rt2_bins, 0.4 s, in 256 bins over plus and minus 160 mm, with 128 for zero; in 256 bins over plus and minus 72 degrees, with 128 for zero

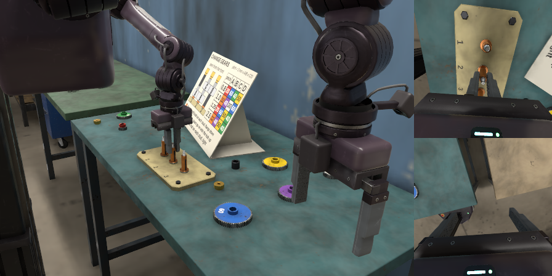R 331 -438 1090, 0 0 -100, 0 -100 0, 110. L 328 215 921, 0 1 -100, 98 18 0, 15. Base. Camera 32 -748 1362, 36 85 -38, 92 -39 0

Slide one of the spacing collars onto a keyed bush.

0 128 128 128 128 128 128 0 128 128 127 128 128 128 188 128 128 128
